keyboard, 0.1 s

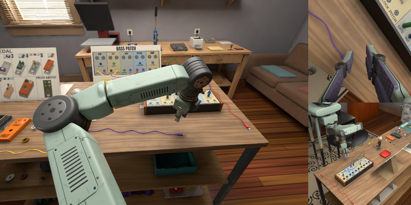R 109 395 450, -3 94 35, 60 -26 76, 25. Base. Head -4 36. Camera 1336, 0 59 81, 100 0 0

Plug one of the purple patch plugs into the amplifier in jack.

> a2 r2 s5 k4 q5 l2
